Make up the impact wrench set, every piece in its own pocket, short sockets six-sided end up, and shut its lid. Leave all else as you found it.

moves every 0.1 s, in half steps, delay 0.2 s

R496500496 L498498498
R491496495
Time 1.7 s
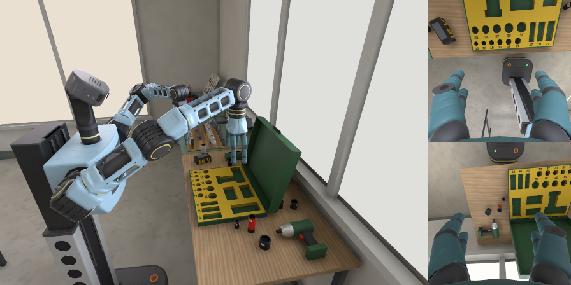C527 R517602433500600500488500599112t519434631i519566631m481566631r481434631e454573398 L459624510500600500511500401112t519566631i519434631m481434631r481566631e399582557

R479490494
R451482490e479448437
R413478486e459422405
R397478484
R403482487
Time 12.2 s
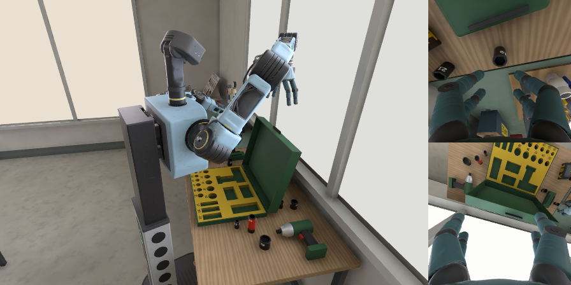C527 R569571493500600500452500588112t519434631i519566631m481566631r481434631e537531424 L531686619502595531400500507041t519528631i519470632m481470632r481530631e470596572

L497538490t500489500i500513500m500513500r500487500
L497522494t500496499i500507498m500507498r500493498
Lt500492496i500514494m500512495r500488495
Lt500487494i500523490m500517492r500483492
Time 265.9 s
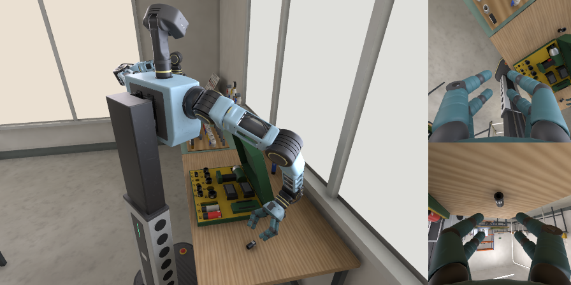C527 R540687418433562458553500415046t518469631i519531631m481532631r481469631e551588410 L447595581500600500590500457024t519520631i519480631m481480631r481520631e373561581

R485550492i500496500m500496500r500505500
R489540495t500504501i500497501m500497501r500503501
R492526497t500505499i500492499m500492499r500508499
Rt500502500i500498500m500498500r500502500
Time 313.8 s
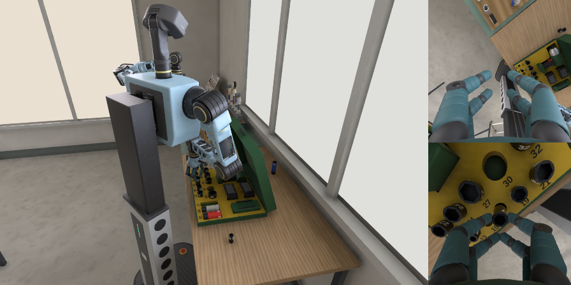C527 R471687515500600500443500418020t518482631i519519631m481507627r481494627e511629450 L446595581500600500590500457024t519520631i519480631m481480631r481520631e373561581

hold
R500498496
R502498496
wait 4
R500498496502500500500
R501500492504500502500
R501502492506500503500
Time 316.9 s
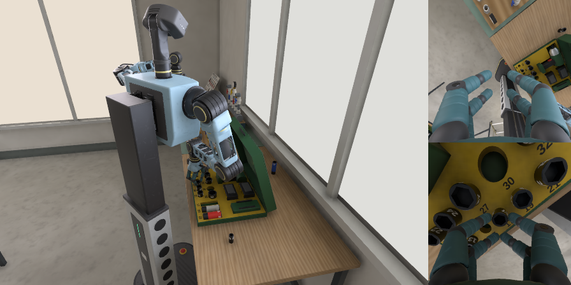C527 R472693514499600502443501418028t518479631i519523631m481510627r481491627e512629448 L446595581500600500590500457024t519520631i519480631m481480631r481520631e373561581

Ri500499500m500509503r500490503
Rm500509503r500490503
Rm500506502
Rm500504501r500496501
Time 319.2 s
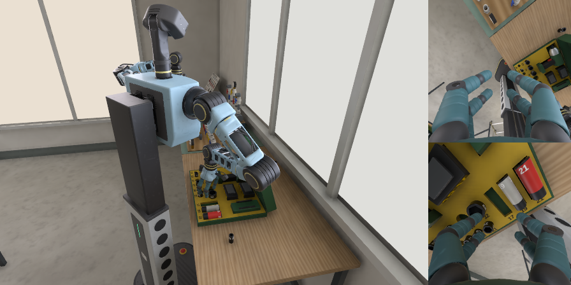C527 R491677468485599507454499411055t519464631i519535631m481535631r481465631e538601402 L446595581500600500590500457024t519520631i519480631m481480631r481520631e373562581

R567498333507486513500
R569498333507488513500
R567500337507488513500
R561506358507490511500
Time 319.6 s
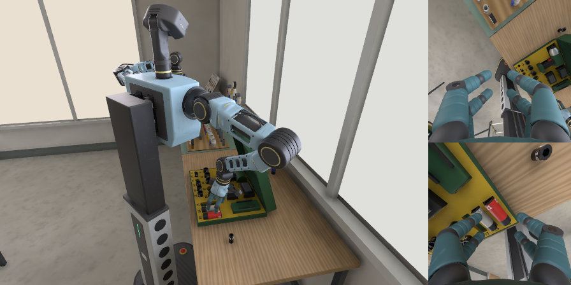C527 R501677443477597509461499408055t519464631i519535631m481535631r481465631e544571392 L447595581500600500590500457024t519520631i519480631m481480631r481520631e373562581

R547512389505492509500
R532526429
R516538462
R506534485
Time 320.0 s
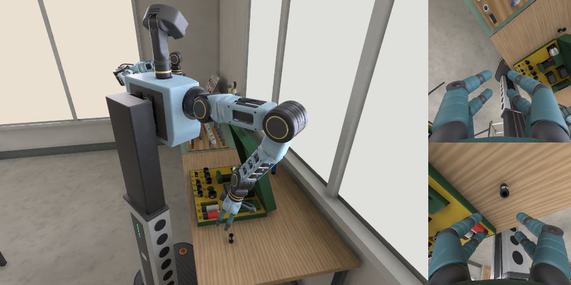C527 R509679424472595510465500406055t519464631i519535631m481535631r481465631e544557393 L447595581500600500590500457024t519520631i519480631m481480631r481520631e373562581

hold
hold
hold
hold
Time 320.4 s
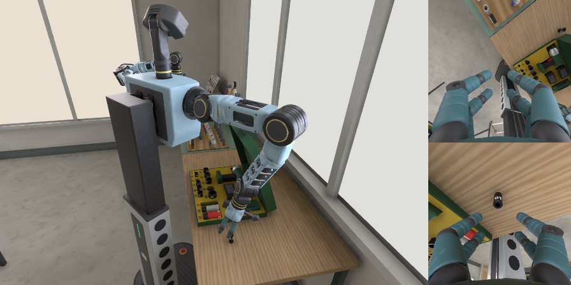C527 R510683422471595510466500406055t519464631i519535631m481535631r481465631e544561392 L447595581500600500590500457024t519520631i519480631m481480631r481520631e373562581

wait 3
R498500500
hold
hold
R502514500502498500500t500512500i500488500m500488500r500512500
R504528502
R506542503t500512500i500488500m500488500r500512500
R504550500t500512500i500487500m500488500r500512500
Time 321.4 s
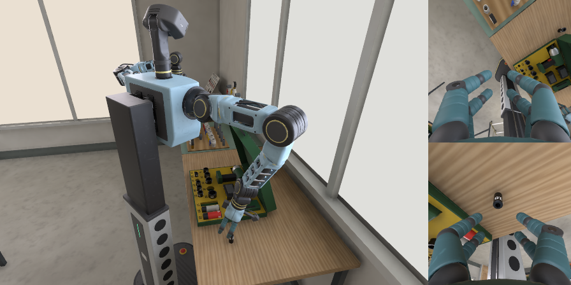C527 R510684422471595510466500406045t519470631i519531631m481530631r481470631e544562392 L447595581500600500590500457024t519520631i519480631m481480631r481520631e373562581

R502546500t500512500i500487500m500488500r500511500
R500538500500500500500t500511500i500488500m500488500r500511500
R500524500t500503499i500495498m500496499r500504499
Rt500506497i500490495m500493497r500507497
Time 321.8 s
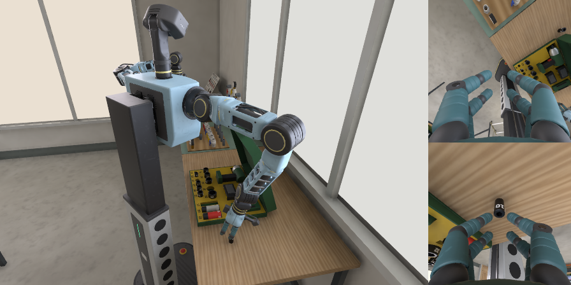C527 R511691422471595511467501406016t519484631i519516632m481516631r481483631e543569391 L447595581500600500590500457024t519520631i519480631m481480631r481520631e373562581

Ri500488495m500494497r500506497
Rt500509497i500485495m500491497r500509497
Rt500510497i500485495m500492497r500508497
Rt500511496i500483494m500493497r500507497
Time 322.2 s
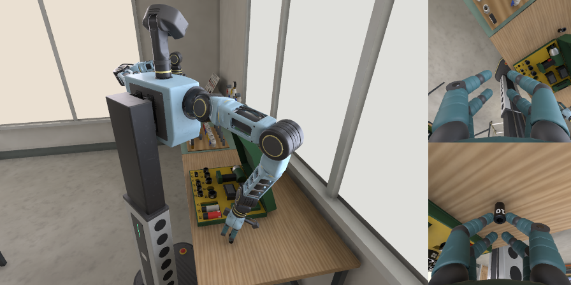C527 R511693423471595511467500406015t518485631i519516631m481508629r481491628e543571391 L447595581500600500590500457024t519520631i519480631m481480631r481520631e373562581

hold
Rt500512495i500481492m500492496r500508496
Rt500513495i500480491m500491496r500509496
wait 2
R498474500
R498448500
R498424504
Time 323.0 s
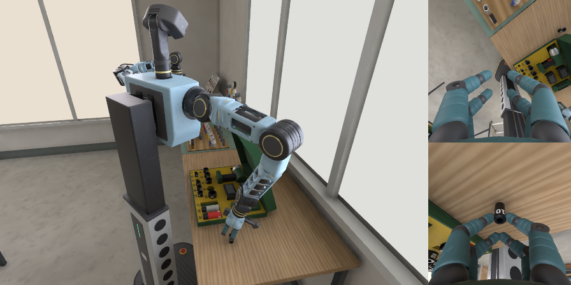C527 R511693423471595511467500406014t518485631i519516631m481506628r481494628e543570391 L447595581500600500590500457024t519520631i519480631m481480631r481520631e373562581

R493418511500502500500
R483426540500504498500
R472442573502508498500
R461462610502512498500
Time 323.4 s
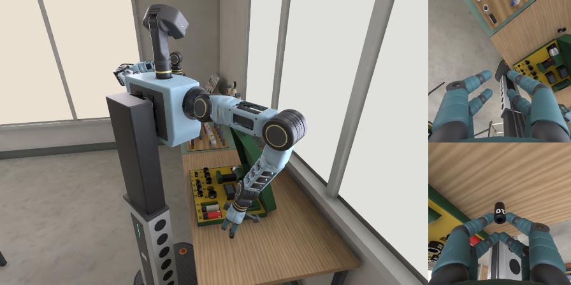C527 R511683423471595511466500406014t518485631i519516631m481506628r481494628e545560393 L447595581500600500590500457024t519520631i519480631m481480631r481520631e373562581

R452480635502516498500
R449492651504520498500
R448498659504524498500
R447498663504528498500
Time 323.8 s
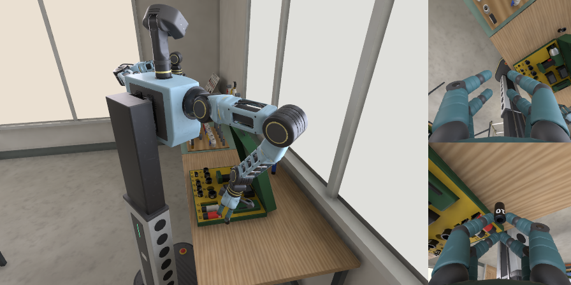C527 R505677439473595513461501408014t518485631i519516631m481506628r481494628e544567392 L447595581500600500590500457024t519520631i519480631m481480631r481520631e373562581

R447500663504532498500
R447498663504538500500
R447500663504544500500e458656572
R447498663504548502500e448648587
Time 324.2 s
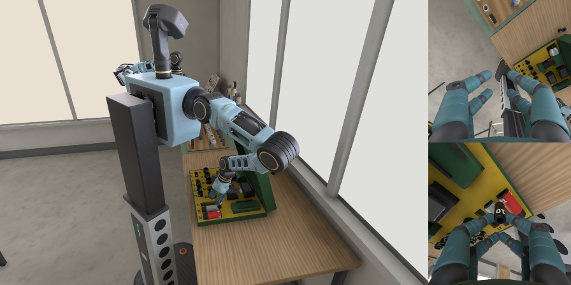C527 R498678464476595518448503415014t518485631i519516631m481506628r481494628e540591396 L447595581500600500590500457024t519520631i519480631m481480631r481520631e373562581

R447498663504550504500e438638600
R445496663504548504500
R443496661504544504500
R439496660502540504500
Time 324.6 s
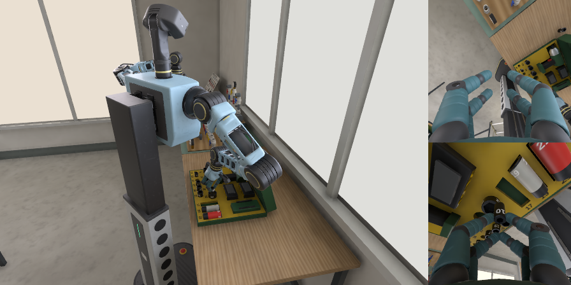C527 R490678489479595524429502430014t518485631i519516631m481506628r481494628e532613410 L447595581500600500590500457024t519520631i519480631m481480631r481520631e373561581

R438496658502534504500
R434496657500528502500
R432496657498522500500
R432498653498518498500e414526655
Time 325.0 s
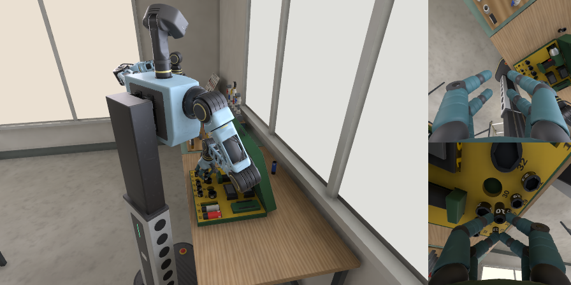C527 R481678514483594529415501447014t518485631i519516631m481506628r481494628e520626431 L446595581500600500590500457024t519520631i519480631m481480631r481520631e373561581

R435500644498514498500e417508648
R447508615498510498500
R460518582
R476534548500504498500
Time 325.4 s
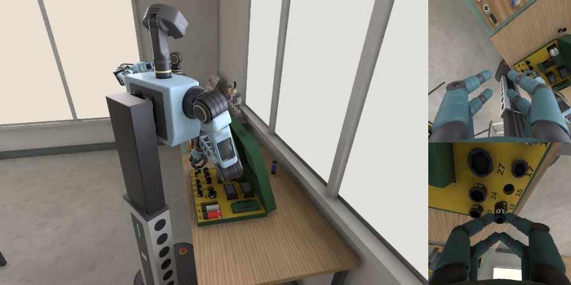C527 R471678538486595528411500455014t518485631i519516631m481506628r481494628e508629454 L446595581500600500590500457024t519520631i519480631m481480631r481520631e373561581

R490546521
R497540506
R500528498
R500512496
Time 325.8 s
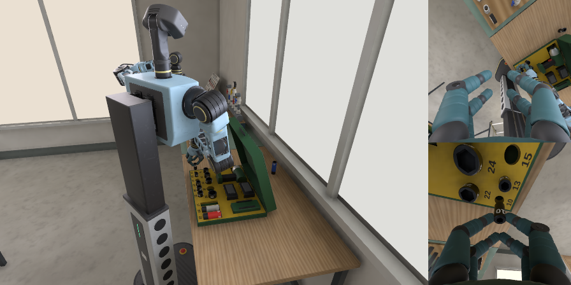C527 R467683546488595528409501457014t518485631i519516631m481506628r481494628e503628460 L446595581500600500590500457024t519520631i519480631m481480631r481520631e373561581

hold
hold
hold
hold
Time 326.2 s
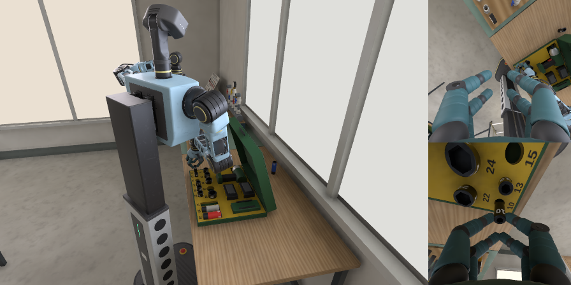C527 R467686546488595528410501457014t518485631i519516631m481506628r481494628e503628460 L446595581500600500590500457024t519520631i519480631m481480631r481520631e373561581

hold
R502498496
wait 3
R500500496
R500502496502500502500
R501506494502500504500
R503508494
R501512494
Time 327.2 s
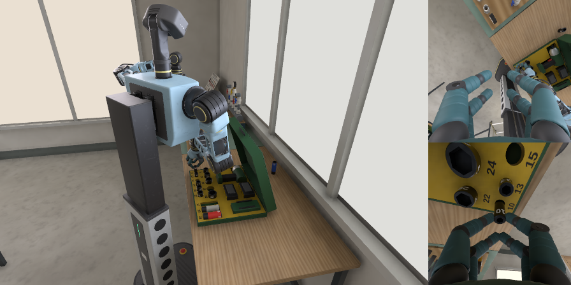C527 R468686546487595529410500457014t518485631i519516631m481506628r481494628e504629459 L446595581500600500590500457024t519520631i519480631m481480631r481520631e373561581

R500512496
R498512498
R500512498
R500512498
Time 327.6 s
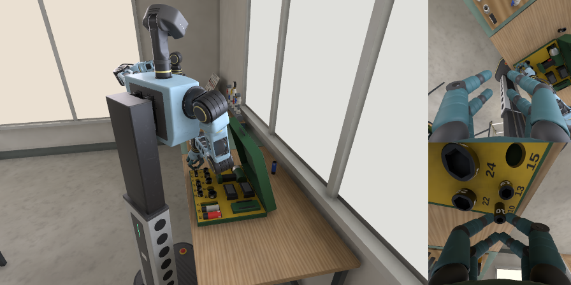C527 R468688546486595529410499457014t518485631i519516631m481506628r481494628e504629459 L446595581500600500590500457024t519520631i519480631m481480631r481520631e373561581

R500512496
R500512496
R500512496
R500512496
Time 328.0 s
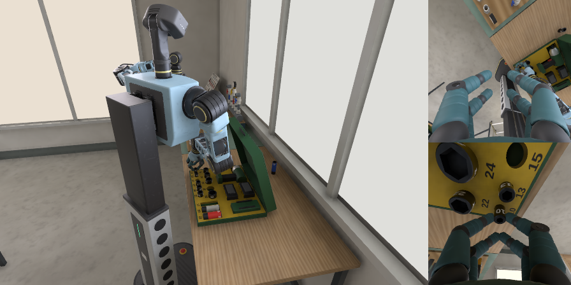C527 R468690546486595529410499457014t518485631i519516631m481506628r481494628e504629459 L446595581500600500590500457024t519520631i519480631m481480631r481520631e373561581

hold
R500504498t500512496i499479491
hold
hold
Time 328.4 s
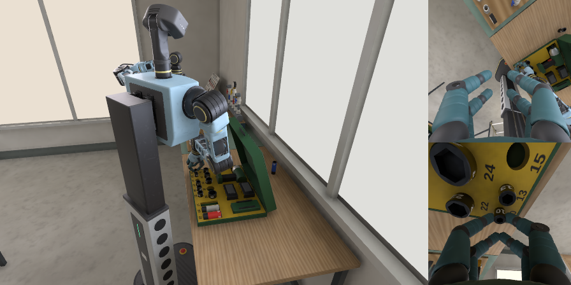C527 R468692546486595529410499457014t518485631i519516631m481506628r481494628e503629459 L446595581500600500590500457024t519520631i519480631m481480631r481520631e373561581

hold
Rt500506498i499489496m500496498r500504498
Rt500500499i500501500m500501500r500501500
Rt500498500i500502500m500502500r500498500
Rt500496500i500504500m500504500r500496500
Rt500496500i500504500m500504500r500495500
